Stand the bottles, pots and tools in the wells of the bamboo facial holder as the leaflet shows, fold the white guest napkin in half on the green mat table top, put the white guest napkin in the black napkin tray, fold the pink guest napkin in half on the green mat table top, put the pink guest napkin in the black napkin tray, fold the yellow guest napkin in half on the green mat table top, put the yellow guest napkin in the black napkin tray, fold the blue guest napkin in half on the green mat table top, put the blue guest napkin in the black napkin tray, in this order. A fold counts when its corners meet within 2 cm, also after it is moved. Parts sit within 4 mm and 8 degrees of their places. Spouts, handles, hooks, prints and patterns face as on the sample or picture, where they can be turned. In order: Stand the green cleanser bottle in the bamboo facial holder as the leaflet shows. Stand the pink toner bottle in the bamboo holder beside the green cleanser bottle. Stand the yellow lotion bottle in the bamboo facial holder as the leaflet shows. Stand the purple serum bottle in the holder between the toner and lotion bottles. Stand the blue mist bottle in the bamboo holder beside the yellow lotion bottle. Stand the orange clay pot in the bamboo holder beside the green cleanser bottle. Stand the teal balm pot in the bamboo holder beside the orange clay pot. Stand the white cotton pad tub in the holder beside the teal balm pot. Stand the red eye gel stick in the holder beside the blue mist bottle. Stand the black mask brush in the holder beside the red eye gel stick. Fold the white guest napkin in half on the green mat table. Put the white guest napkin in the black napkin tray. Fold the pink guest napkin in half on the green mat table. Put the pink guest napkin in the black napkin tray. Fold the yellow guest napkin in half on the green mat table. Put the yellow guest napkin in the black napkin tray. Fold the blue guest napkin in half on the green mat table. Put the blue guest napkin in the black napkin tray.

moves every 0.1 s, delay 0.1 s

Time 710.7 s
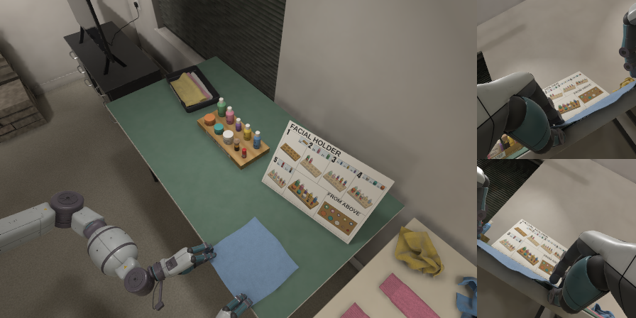C553 R498760300558553562537415538005t522544653i530572654m506566655e393786168 L468761340576553538453585476002t521456654i530435656m506434655e325755387

R499499499t500505500i500495500m500495500 L499500499t500493499i500500499m500505500
R499499499t500505500i500495500 L499500499t500492499i500500499
Rt500505500i500495500 Lt500496499i500503499m500502499
R500500500t500507499i500494500 Lt501488496i500511496m500505497
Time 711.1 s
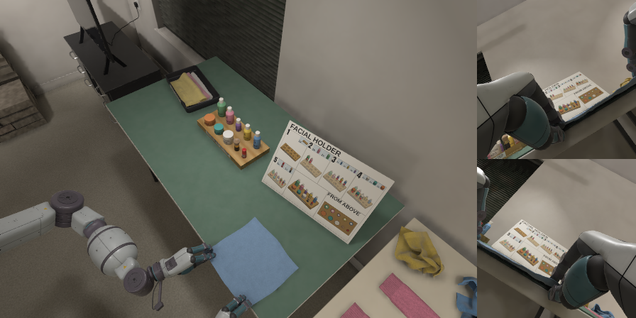C553 R498760300558553562537415538000t522547654i530568655m505563656e393786168 L468761340576553538453585476000t521453654i530435655m506437656e325754387

Rt500502499i500493499 Lt502479493i499516494m501508496
Rt500509497i500494498m501496498 Lt503473490i499520492m501510495
Rt501519494i499489495m501493496
Rt503529490i499485493m501491495 L499502500t504474490
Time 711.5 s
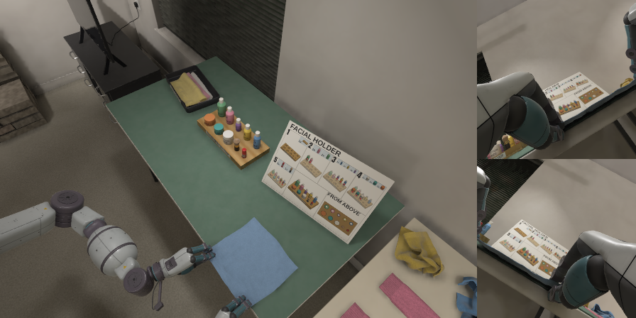C553 R498760300558553562537415538000t522547654i530566655m506563656e393786168 L468761340576553538453585476000t519452654i525437655m506439654e325754387

Rt503530489i499482492m501490494
hold
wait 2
R500491501499500501500 L500493500500500502500
R500481502498500502500 L501482500499500503500
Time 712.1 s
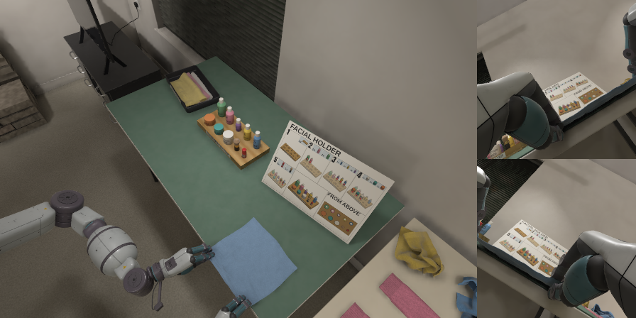C553 R498760300558553562537415538000t522549654i530567655m506563655e394786168 L468761339576553538453585476000t519452654i526437655m506439654e325754388

R501468502496500504500 L503468500497500505500e509481507
R501462503494500506500 L503461500496500508500e513474509
R502456503492500507500 L504455501495500510500e516469509
R502457503491500508500 L503457501494500511500e516469508
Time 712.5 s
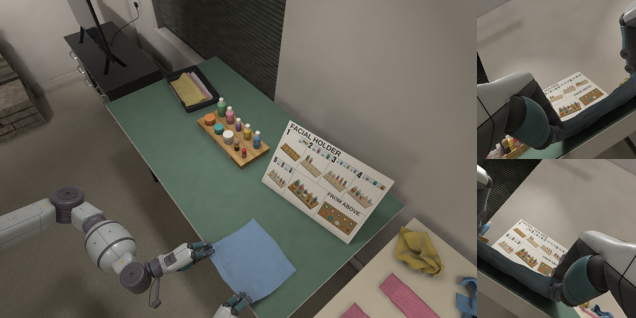C553 R498749301555559559541419542000t522549654i530567655m506561654e402779166 L469750340572559537447581474000t519452654i526437655m506439654e328748390

R504456502491500508500 L504455503494500511500e517466507
R504457502491500508500 L503456502494500511500e517466506
R503456502491500508500 L503456501494500511500e518465504
R502457501491500509500 L502457500494500511500e518465502
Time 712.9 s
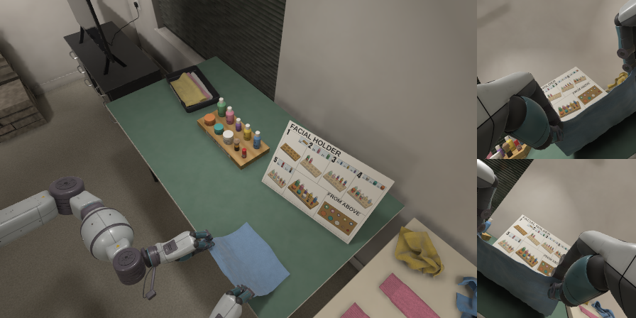C553 R499730302547573550550431553000t522549654i530567655m506561654e423758167 L470731340561573531434568467000t519452654i526437655m506439655e337732393

R500457499491500509500 L499456499494500511500e517465501
R497458496491500508500 L496457497494500511500e516466500
R492459493491500508500 L492459493495500511500e516468498
R489460491491500508500 L489460491495500511500e516468497
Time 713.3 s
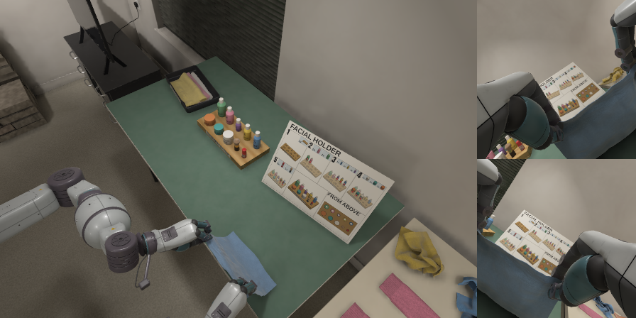C553 R498713301538583540557445561000t522550654i530567655m506561654e435743171 L469715339549584524425554463000t519452654i526437655m506439655e343718393

R488463491492500508500 L488464490495500510500e514472496
R488469491492500507500 L489469491495500509500e513475495
R491476493494500506500 L491476493496500507500
R494483495496500504500 L493483495497500505500
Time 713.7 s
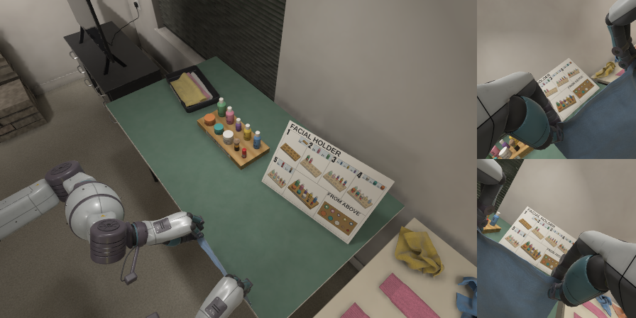C553 R494701298530590531562457565000t522550654i530567655m506561654e441734175 L464702336538590519419543460000t519452654i526437655m506439655e347710391

R497491498498500503500 L497491497
R499496499499500501500
L500500500500500501500
hold
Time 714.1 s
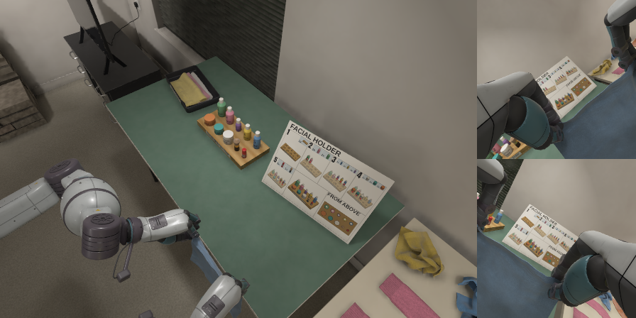C553 R492696296526593528564462567000t522550654i530567655m506561654e443730177 L462698334534592517417538459000t519452654i526437655m506439655e349706390

hold
hold
hold
hold
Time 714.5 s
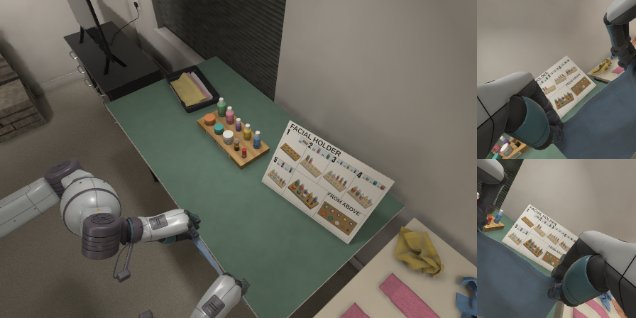C553 R492696296526592528564462567000t522550654i530567655m506561654e443730177 L462698334534593517417538459000t519452654i526437655m506439655e349706390

hold
hold
hold
hold
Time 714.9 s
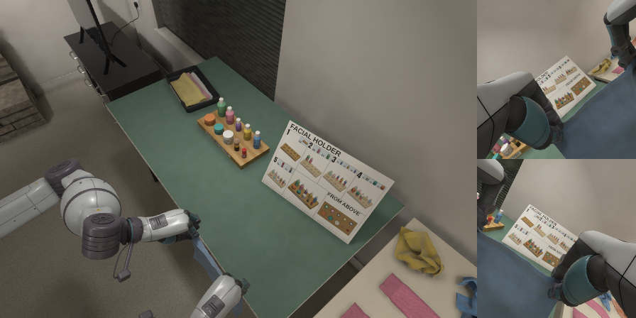C553 R492696296526592528564462567000t522550654i530567655m506561654e443730177 L462698334534593517417538459000t519452654i526437655m506439655e349706390

hold
hold
hold
hold
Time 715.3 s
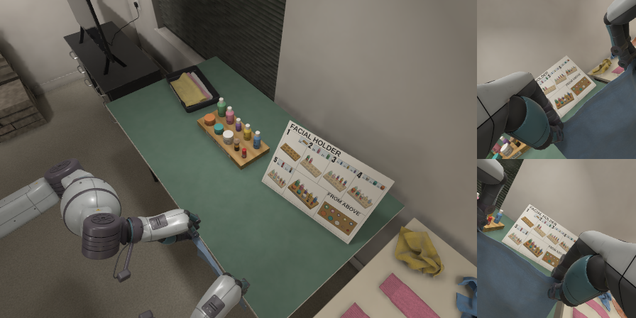C553 R492696296526592528564462567000t522550654i530567655m506561654e443730177 L462698334534593517417538459000t519452654i526437655m506439655e349706390

hold
hold
hold
hold
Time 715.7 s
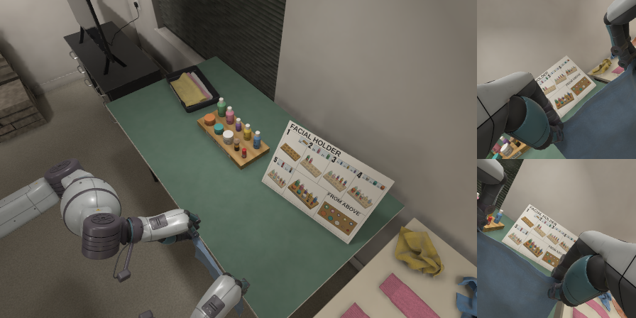C553 R492696296526592528564462567000t522550654i530567655m506561654e443730177 L462698334534593517417538459000t519452654i526437655m506439655e349706390

hold
hold
hold
hold
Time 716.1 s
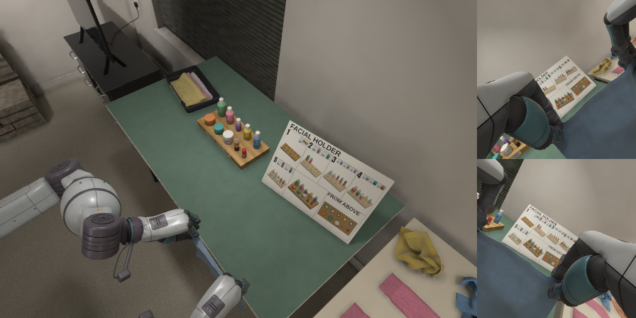C553 R492696296526592528564462567000t522550654i530567655m506561654e443730177 L462698334534593517417538459000t519452654i526437655m506439655e349706390

R499509500 L500508500
R499518500 L500518500
R500529501 L501530500e495517501
R504533503 L504533502e494518501
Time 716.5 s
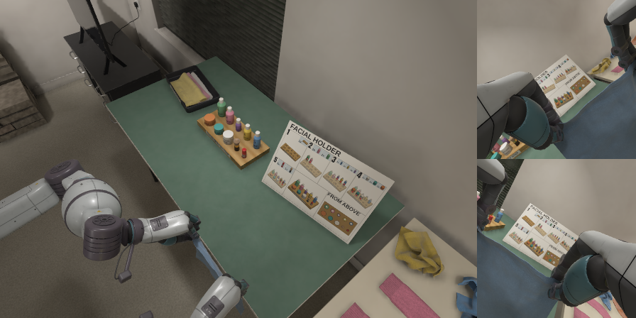C553 R491699296526592528564462567000t522550654i530567655m506561654e442732176 L462701334534593517417538459000t519452654i526437655m506439655e349709390

R512530510499500501500 L513529509e496513500
R522520517 L522519517499500501500e499508499
R528512522499500501500 L528513522e503503497
R530510523499500501500 L530511523499500502500e505501496
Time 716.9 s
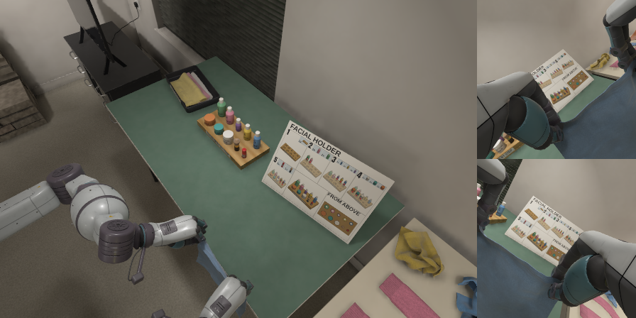C553 R497711301525593527564463567000t522550654i530567655m506561654e441737179 L468712338533593516417537459000t519452654i526437655m506439655e347714390

R530509523499500501500 L531509523e507498495
R530511522 L530509522499500501500e507499494
R529513522499500500500 L529513522499500501500e507501494
R528516521498500501500 L528516523499500501500e508502493
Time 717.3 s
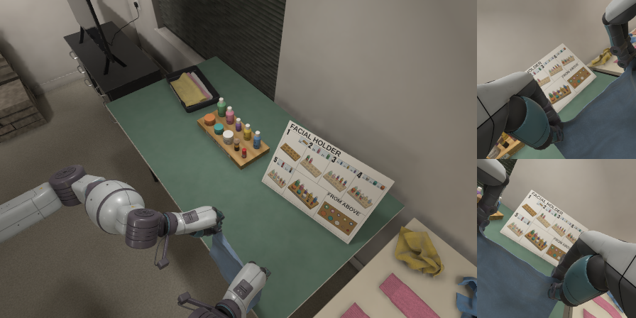C553 R508715309523594526564465568000t522550654i530567655m506561654e444737188 L479716346530594516416534458000t519452654i526437655m506439655e350714388

R527519521 L527519522499500501500e508504492
R527521520499500501500 L527520521499500501500e509504491
R526522519499501501500 L526522520499500501500e509504491
R525523518498501501500 L525523518499500502500
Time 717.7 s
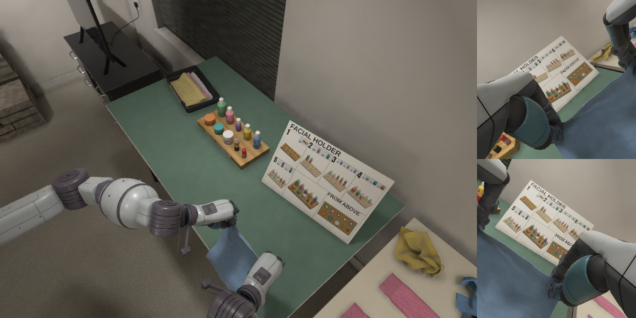C553 R521723318521595523565469569000t522550654i530567655m506561654e446738201 L492725356528595514415531458000t519452654i526437655m506439655e354715384

R524525518 L524524518
R523526517499500500500 L522526518499500501500
R521529516499500501500 L521529517499500501500
R520529515499500501500 L520529516499500501500
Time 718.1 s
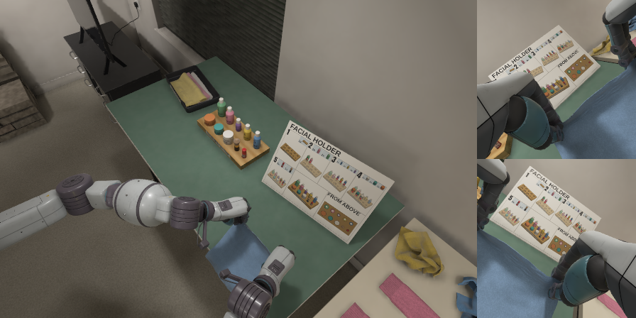C553 R530734325519596521566472570000t522550654i530567655m506561654e446739210 L501735363525596513414528457000t519452654i526437655m506439655e358717379

R519530514499500501500 L520530515500500501500e509505488
R519530514 L519530515500500501500e510503488
R518527513 L518527514
R517524513 L517525513
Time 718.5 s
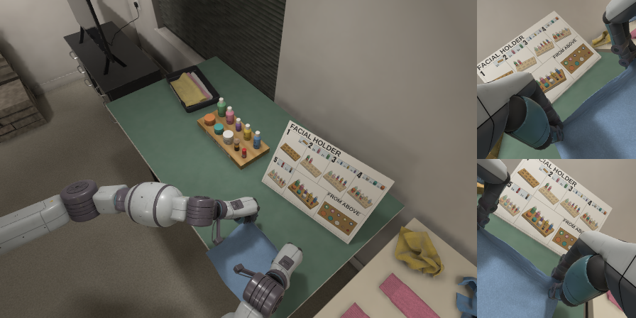C553 R537745330517597520566474570000t522550654i530567655m506561654e446740216 L508746368523597512414526457000t519452654i526437655m506439655e361719375

R514518510 L514518511
R510513507 L510512508
R505507503 L505506504
hold
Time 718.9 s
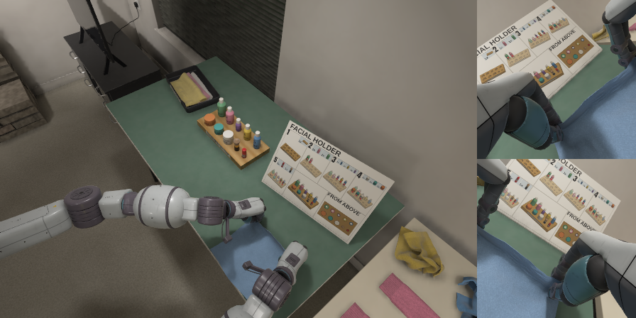C553 R543753335518596520566474570000t522550654i530567655m506561654e446741222 L514754373523597512413526457000t519452654i526437655m506439655e365720370

hold
hold
hold
hold
R502500501 L502500502
